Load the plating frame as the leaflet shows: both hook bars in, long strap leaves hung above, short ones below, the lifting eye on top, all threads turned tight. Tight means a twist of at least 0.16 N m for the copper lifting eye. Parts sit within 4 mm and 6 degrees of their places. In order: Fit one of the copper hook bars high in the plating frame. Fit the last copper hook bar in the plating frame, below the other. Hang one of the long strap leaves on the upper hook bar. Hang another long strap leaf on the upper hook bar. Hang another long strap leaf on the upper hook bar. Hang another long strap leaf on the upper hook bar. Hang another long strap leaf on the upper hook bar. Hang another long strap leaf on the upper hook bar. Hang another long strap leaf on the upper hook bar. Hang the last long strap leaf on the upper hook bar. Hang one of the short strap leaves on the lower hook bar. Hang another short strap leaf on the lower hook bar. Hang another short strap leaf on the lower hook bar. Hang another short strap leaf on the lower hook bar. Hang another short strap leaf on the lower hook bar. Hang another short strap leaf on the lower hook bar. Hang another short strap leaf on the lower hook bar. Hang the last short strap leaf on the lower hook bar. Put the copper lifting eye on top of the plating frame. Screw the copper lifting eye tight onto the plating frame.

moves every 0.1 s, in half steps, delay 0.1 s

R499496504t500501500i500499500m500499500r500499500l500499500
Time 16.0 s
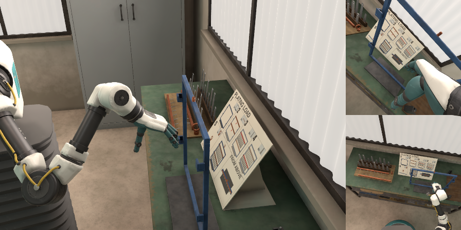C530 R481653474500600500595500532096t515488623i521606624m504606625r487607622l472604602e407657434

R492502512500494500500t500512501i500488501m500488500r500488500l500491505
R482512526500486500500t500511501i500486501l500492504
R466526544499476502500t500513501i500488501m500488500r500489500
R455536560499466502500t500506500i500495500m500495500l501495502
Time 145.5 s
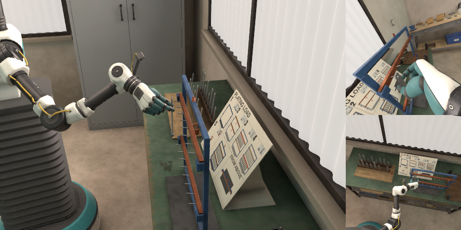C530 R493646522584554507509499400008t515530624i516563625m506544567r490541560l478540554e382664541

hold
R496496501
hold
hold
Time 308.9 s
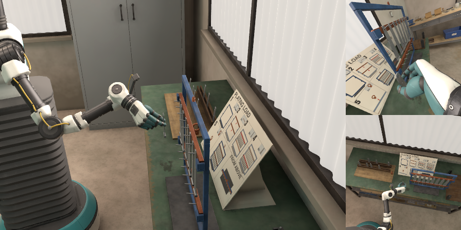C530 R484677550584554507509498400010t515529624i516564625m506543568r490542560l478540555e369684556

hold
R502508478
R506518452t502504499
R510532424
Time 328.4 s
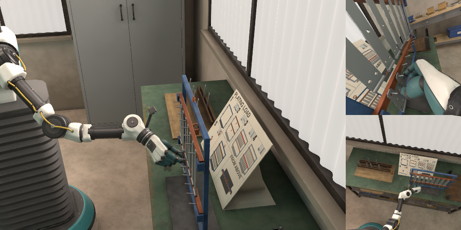C530 R502694511584554507509499400010t514529624i515564626m507544568r490541561l478540555e380675544

Rt501505500
hold
hold
hold
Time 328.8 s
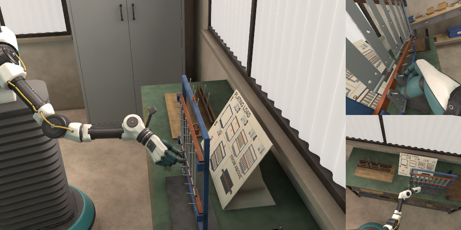C530 R502694511584554507509499400010t514529625i515564626m507544568r490541561l478540555e380675544

Rt501502499i500498499
Rt500500499i500499500
Rt500498500i500502500
Rt500496500i500504500
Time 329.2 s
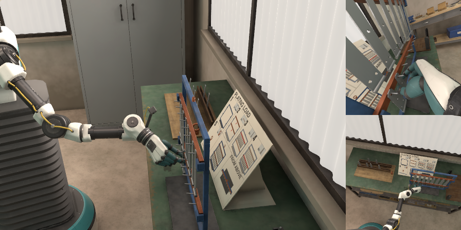C530 R502694511584554507509499400011t515528624i515564626m507544568r490541561l478540555e380675544

Rt500495500i500506500m500500502r500500501l500500501
Rt501497500i500504500r500500502l500500502
hold
Rt500501500m499500502r500500502l500500502
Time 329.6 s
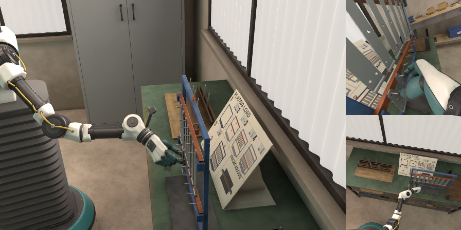C530 R502694511584554507509499400018t515523624i515570626m507544570r490541562l478540556e380675544

R487494500t500501500r500500502
R468490497m500500502
R445488496m500500502r500500502l500500501
R427486499m500500502
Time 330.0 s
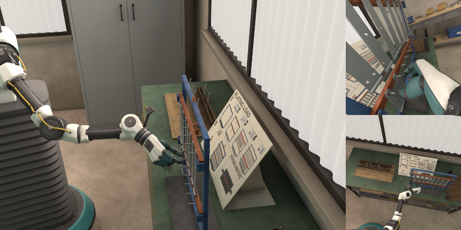C530 R498693511584554507509499400017t515524624i516570626m506544571r490541564l478540558e377676542

R432484524499500502500m500500502r500499501
R453486559499500504500m500500502l501499501
R474488593500500506500
R484490610500500506500
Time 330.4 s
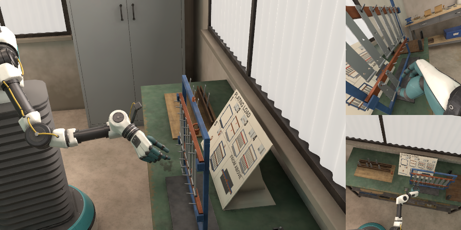C530 R487691517583555506509498400017t515524624i515570626m506543574r490540566l478540559e366678533

R486488617
R486490617498500506500
R486488617498500506500
R484488616500500506500
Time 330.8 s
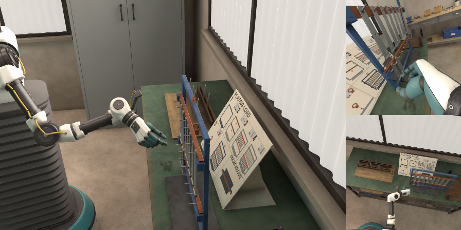C530 R485690539581559506509498400017t515524624i515570626m506543574r490540566l479539559e367686547

R482490616501500504500
R484490616499500504500
R484490616498500506500
R485488614500500506500
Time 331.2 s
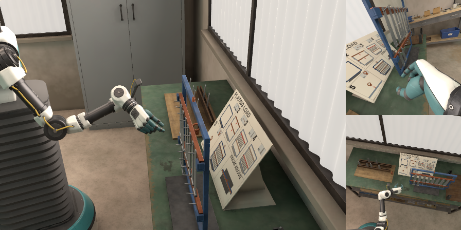C530 R482689562579561505508498400017t515524624i515570626m506543574r490540566l479539559e369691568

R485488614500500506500
R484490610
R486490596499500504500
R488492574
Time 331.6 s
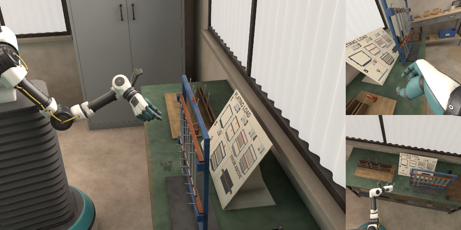C530 R479687584576564505508498400017t515524624i515570626m506543574r490540566l479539559e369690588

R493492544
R496496520
hold
hold
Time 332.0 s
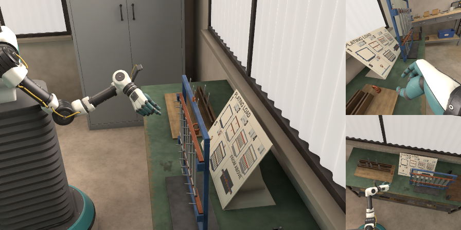C530 R478687591576565505508498400017t515524624i515570626m506543574r490540566l479539559e368688597

hold
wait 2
B505503500
B513508500
R501498504499500502500 B521513500
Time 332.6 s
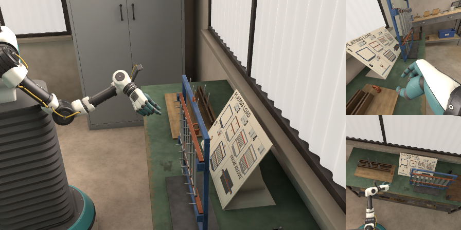C530 R478687592576565505508498400017t515524624i515570626m506543574r490540566l479539559e369688598

R503500509 B529517500
B536522500
B541525500
B545527500
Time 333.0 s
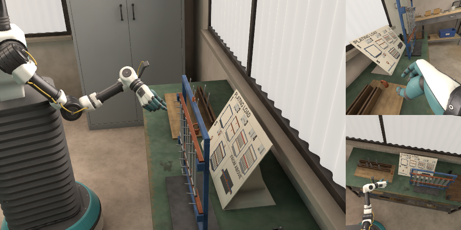C530 R486687603575566505508498400017t515524624i515570626m506543574r490540566l479539559e377688609

B547528500
B546528500
B543527500
B539524500
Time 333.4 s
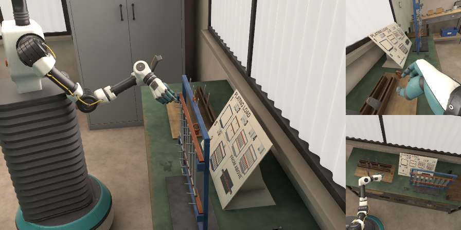C530 R500687621575566505508498400017t515524624i515570626m506543574r490540566l479539559e391688627

B534521500
B527517500
B520512500
B511506500
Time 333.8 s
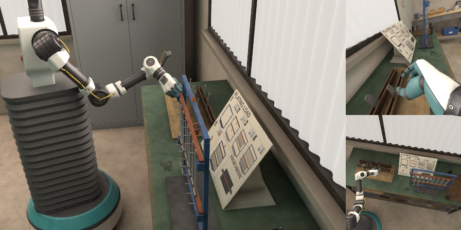C530 R510687635575566505508498400017t515524624i515570626m506543574r490540566l479539559e400688641

hold
hold
hold
hold
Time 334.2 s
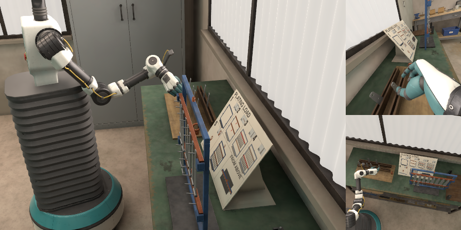C530 R512687637575566505508498400017t515524624i516570626m506543574r490540566l479539559e402689643

hold
hold
hold
hold
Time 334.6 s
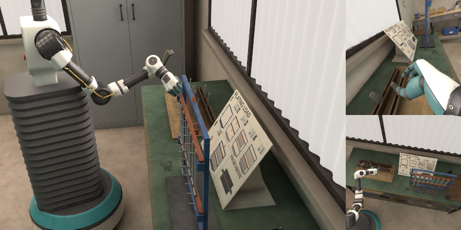C530 R512687638575566505508498400017t515524624i515570626m506543574r490540566l479539559e403688643

hold
R502520501t500496500i500503500
R511546499
R525570499
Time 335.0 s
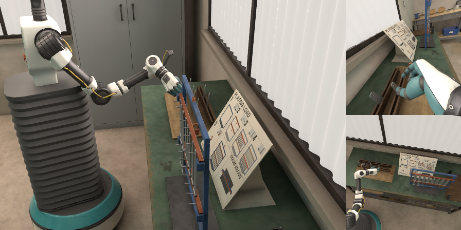C530 R512688638575566505508498400018t515524625i516571626m506543574r490540566l479539559e403688643

R542574500
R548564502500498500500
R541544502
R526524504
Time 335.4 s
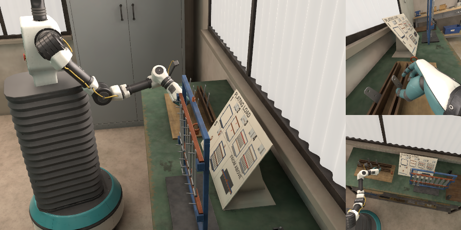C530 R520702637575566505508498400022t515520625i516573626m506544574r490540566l479539559e406687641

R511510503
hold
hold
hold
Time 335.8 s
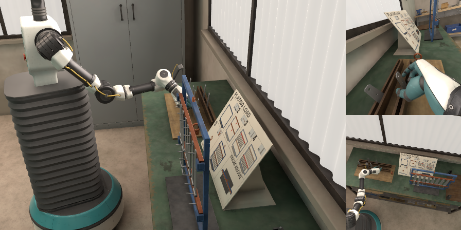C530 R524706638575566505509498400023t515520625i516573626m506544574r490540566l479539559e408685641

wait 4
Rt500512500i500488500
R498496499501502498500t500506499i500495499m500500499l500500499
Rt500505500i500495500m499500500l500500501
Rt500504500i500495500m499500500l500500501
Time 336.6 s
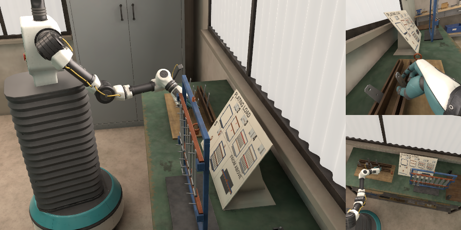C530 R524706638575566505508498400012t515527624i516566626m506543574r490540566l479539559e408685641

Rt500503500i500496500m500500501
Rt500504500i500498500m501500500
Rt500503499i500494498l500500499
Rt500504499i500493498m500500497r500501498l500500497
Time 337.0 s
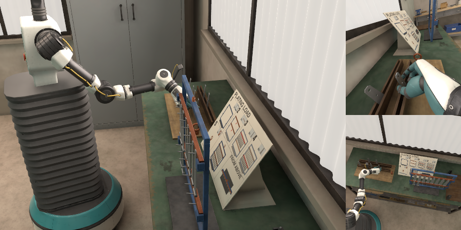C530 R524706637576565505508498400010t515529625i515565626m506543574r490540566l479539560e409685641

Rt501505498i501492498r500500497
Rm500500497l501500497
Ri501494499m500500497r500500497l501501498
R496494501t500506499m500500497l500501498
